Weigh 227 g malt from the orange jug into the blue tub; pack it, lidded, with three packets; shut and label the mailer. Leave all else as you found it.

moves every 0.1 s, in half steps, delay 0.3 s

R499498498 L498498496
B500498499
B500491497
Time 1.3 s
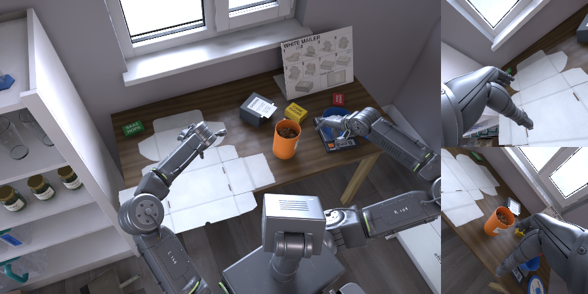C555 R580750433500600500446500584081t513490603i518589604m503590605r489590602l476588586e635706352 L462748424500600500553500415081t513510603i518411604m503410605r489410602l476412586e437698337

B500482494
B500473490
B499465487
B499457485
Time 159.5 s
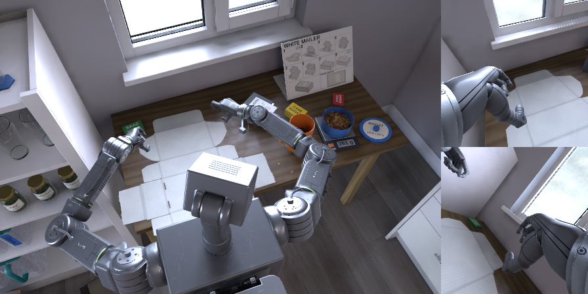C555 R479773481441576527434436539028t513511591i513568592m505537562r492534556l482533550e565746403 L414767443547586521532506405028t513489591i513432591m505464563r491466556l482467550e372743343

R549554440502464446500 L474584477508554532500
R562562445486472436500 L473592475512554534500
R570576452478480433500 L471600471516552534500
R571588458474484435500 L470606470518550534500
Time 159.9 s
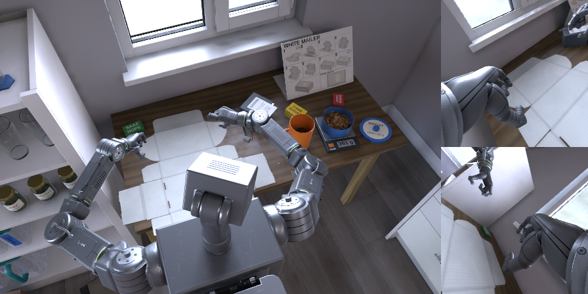C555 R477779473437572528426433506028t513511591i513568592m505537562r492534556l482533550e562754400 L410778441535594506498507400028t513489591i513432591m505464563r491466556l482467550e372743343

R565604463472488440500 L471610471519544531500e508532485
R555610470476492447500 L476606476516534526500
R537600480483496464500e465508514 L484588485510522517500
R519580489e467516509 L493566490
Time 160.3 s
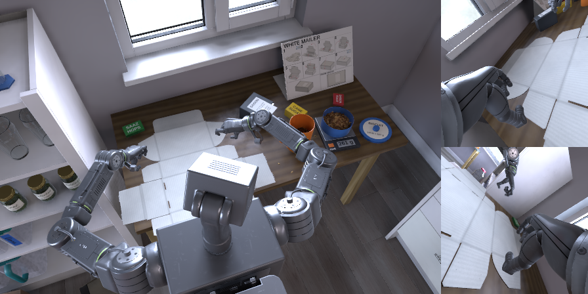C555 R489792464464593512407464498028t513511591i513568592m505537562r492534556l482533550e567746402 L404795437517598505466511407028t513489591i513432591m505464563r491466556l482467550e373747341

R508548494497498493500 L497538495
L501516497
R501504497
hold
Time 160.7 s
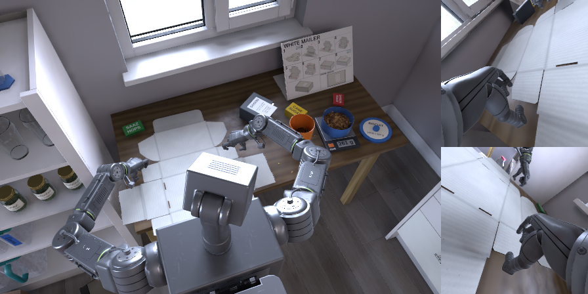C555 R497810460487599500401487498028t513511591i513568592m505537562r492534556l482533550e563747404 L401811434507599510450512414028t513489591i513432591m505464563r491466556l482467550e375752339

hold
hold
R500498500
R501498502 L502498499
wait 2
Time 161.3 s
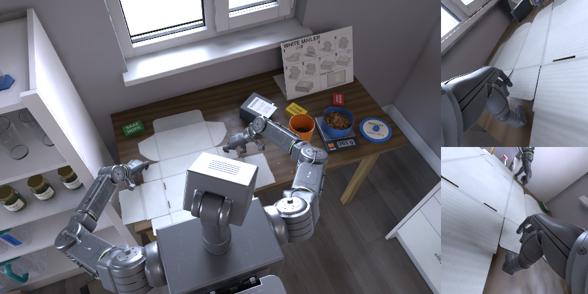C555 R497813460488599500401488497028t513511591i513568592m505537562r492534556l482533550e561748404 L401813434507599510450512414028t513489591i513432591m505464563r491466556l482467550e376753339

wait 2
R499502498 L502502499
R498508496 L502508499
R498512496 L504512498
R498512496 L504512498
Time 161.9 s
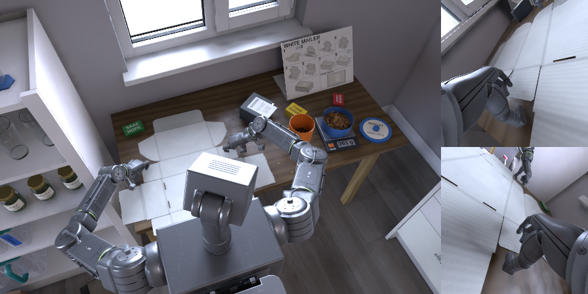C555 R497813460488599500401488497028t513511591i513568592m505537562r492534556l482533550e561748404 L401813434507599510450512414028t513489591i513432591m505464563r491466556l482467550e376753340

R499512498 L504512498
R501498497 L501498497
hold
hold
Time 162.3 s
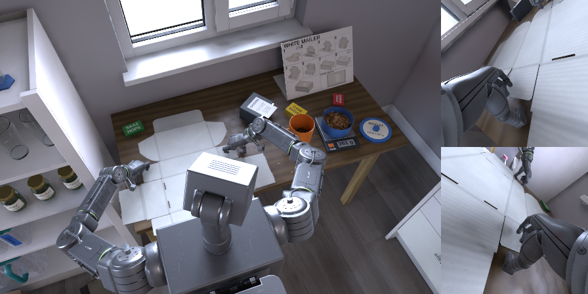C555 R497815460488599500401488497028t513511591i513568592m505537562r492534556l482533550e560749404 L401815434507599510450512414028t513489591i513432591m505464563r491466556l482467550e376754340

hold
hold
hold
R501502497 L504500500
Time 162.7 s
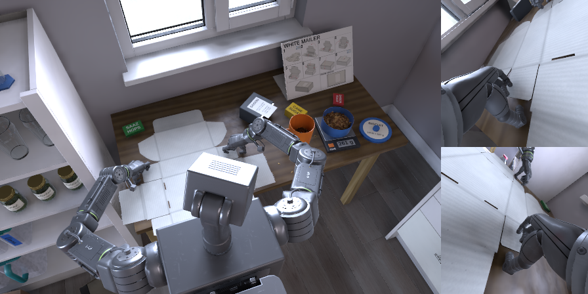C555 R497815460488599500401488497028t513511591i513568592m505537562r492534556l482533550e560749404 L401815434507599510450512414028t513489591i513432591m505464563r491466556l482467550e376754340

R498504496 L507502501503500501500
R493504494501502502500 L512504501
R489502494 L514504502
R488502492 L517504503
R486502493t500499500 L517502503500500500500
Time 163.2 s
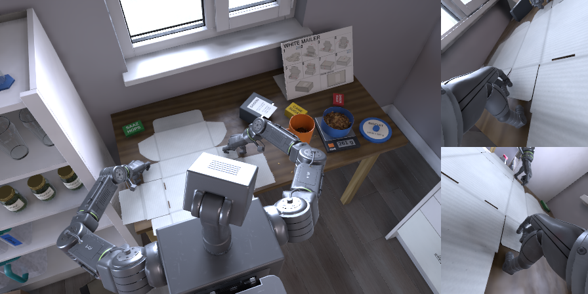C555 R497815460488599500401488497028t513511591i513568592m505537562r492534556l482533550e560749404 L401815434507599510450512414028t513489591i513432591m505464563r491466556l482467550e377754340

R487502495 L514502502t502500500
R489500496 L512502501
R491490495 L510492502
R491480495 L510478502t504500500
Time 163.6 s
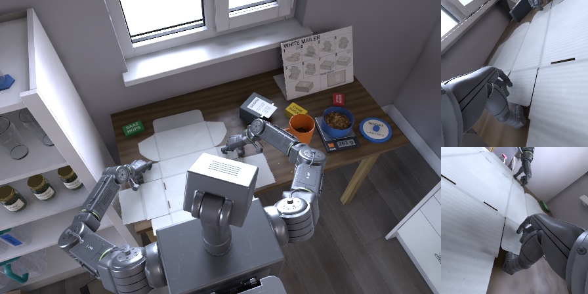C555 R495815459488599500401488498028t512511591i513568592m505537562r492534556l482533550e560750403 L404815435506599511450513415028t512489590i513432591m505464563r491466556l482467550e377755341

R489462494t502502499 L514460502
R483448492 L521442501500502500500t505498499
R468434488t502504498 L539432504500518500500
R455428483499500503500t503505498 L556428507503536497500t507497498
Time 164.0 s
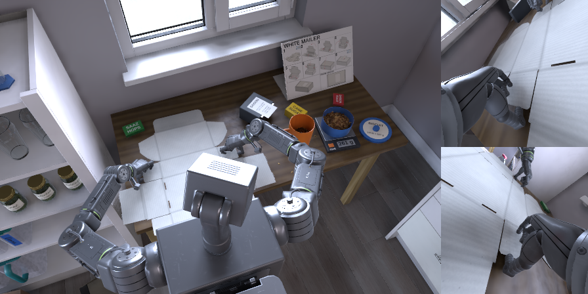C555 R494814459488599500401488498031t512508592i513568592m505537562r492534556l482533550e560749404 L405814436506599511450512415030t510491591i513432591m505464563r491466556l482467550e377754341

R440432479498500514500t503506498 L570436507510550489500t508496498
R430442477498500529500t503506498e498502501 L575448509521554479500
R424458474498498547500t503505498 L574464507529554467500t508498499
R424476474498498558500 L572478508533548458500
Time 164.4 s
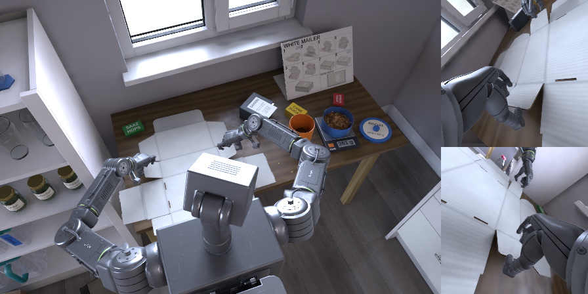C555 R491804458488599500401488498032t511508591i513568592m505537562r492534556l482533550e563745405 L409803436506599510442512419030t509491591i513432591m505464563r491466556l482467550e376751343

R424500474498500554500 L576498511532534459500
R428522474499502540500t502498500 L577522515525518464500t502502500
R439548478500502524500t501497501 L570552514t501504500
R452566483t500496501 L554570512508502488500t500504500
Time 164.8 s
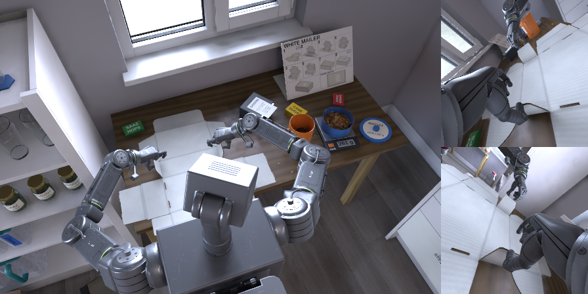C555 R478795454467594499406467497024t514515589i513568592m505537562r492534556l482533550e562747404 L422795438526595519424532444025t516486589i513432591m505464563r491466556l482467550e380754346

R471574489 L534576506t499503500
R488568492t499497500e457526493 L516570501t498503500e541518516
R496546495t499498500 L505548497t498503500
R501516497t499498500 L501518497t497502500
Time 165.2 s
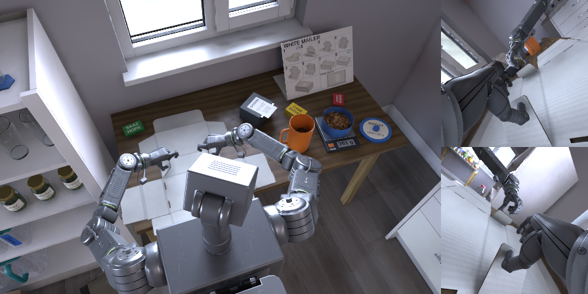C555 R467802451450587499413450498027t515513590i513568592m505537562r492534556l482533550e555758400 L434801441542587526426549455027t518488590i513432591m505464563r491466556l482467550e391763349

R499474498 L499474498t497502500
R503438501500500496500t499498500 L497440499497500503500t497502500
R521400508501500482500 L478400495492500515500
R545382508500500467500 L457382483483498530500t498500499
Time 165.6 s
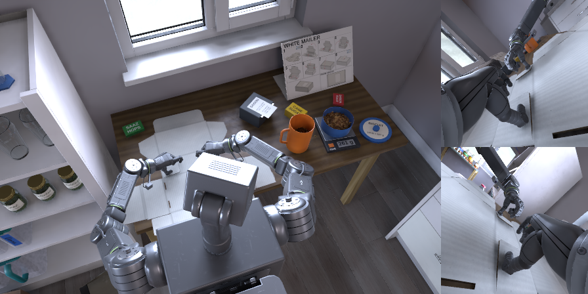C555 R465810450450586499414450498028t514511590i513568592m505537562r492534556l482533550e551761399 L436810442543586526426550455028t515489591i513432591m505464563r491466556l482467550e395765351

R580396496501500455500t500501500e576388531 L432396454478498539500t500499499
R607430479501500451500 L419430425475498540500t501498500e410416463
R626470453500500458500 L421470391478498534500t501499500e415440431
R627500428498500468500 L432500368481500526500e424458407
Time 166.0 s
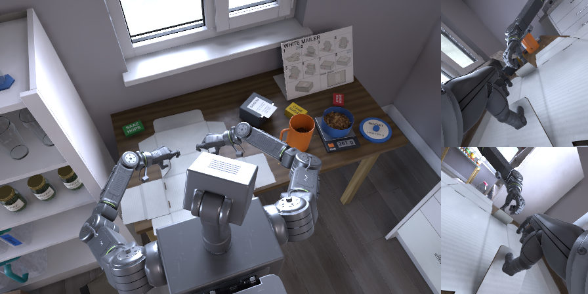C555 R468797452458591499409458498030t513510591i513568592m505537562r492534556l482533550e558752403 L433797441536591522423542453030t512491591i513432591m505464563r491466556l482467550e387758350

R616524404499500478500 L455524356488502517500e436476391
R603540388498498486500 L473542352492504510500e449482389
R582556378498498492500 L495558352494502505500
R569566373 L508568355
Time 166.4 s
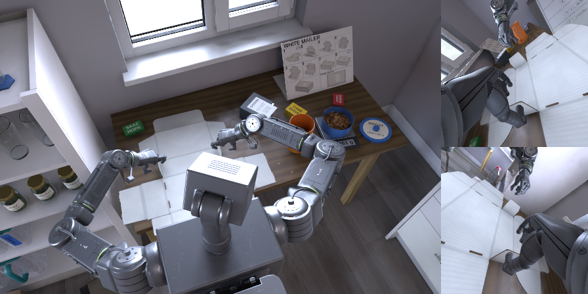C555 R488789446481598501402481498029t513511591i513568592m505537562r492534556l482533550e575737401 L419789425515598511417519447029t513489591i513432591m505464563r491466556l482467550e371747339

R559574371 L518572359
R554574380 L519574370
R542572414 L511572405
R529568453 L503568444
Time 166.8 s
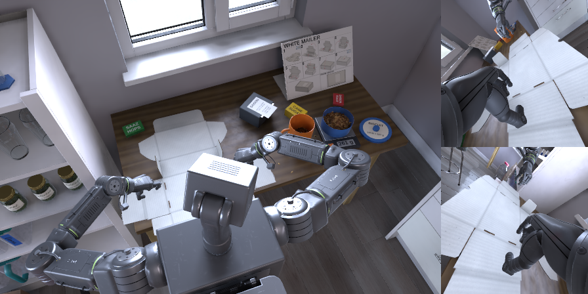C555 R504797426488599500401488498029t513511591i513568592m505537562r492534556l482533550e590733389 L417797400510599508416512447029t513489591i513432591m505464563r491466556l482467550e364744319

R514548483 L498548477
hold
L499508498
hold
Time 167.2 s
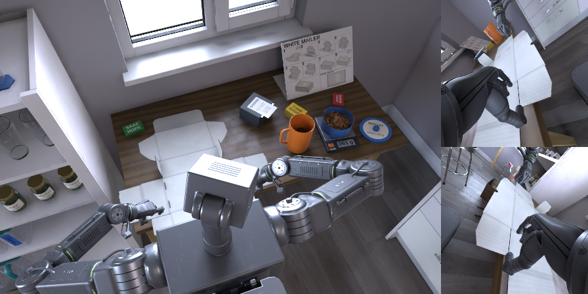C555 R512810410488599500401488498029t513511591i513568592m505537562r492534556l482533550e596733381 L419810382510599507416512448029t513489591i513432591m505464563r491466556l482467550e362743308

hold
hold
hold
hold
